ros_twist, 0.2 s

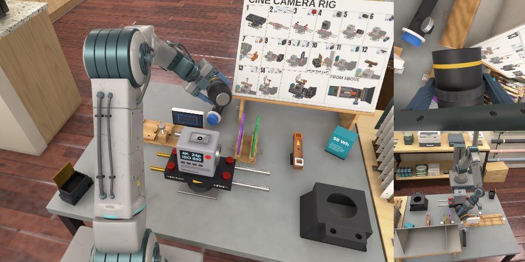R 655 -76 208, 31 -63 -71, 43 -58 69, 78. Base. Camera -112 -196 795, 68 18 -71, 23 -97 -2

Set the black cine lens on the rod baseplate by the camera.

twist: {linear: {x: -0.125, y: -0.088, z: 0.079}, angular: {x: 0.80, y: -0.68, z: -0.84}}
gripper: {position: 0.068}
cmd_vel: {linear: {x: 0.000, y: 0.000}, angular: {z: 0.00}}
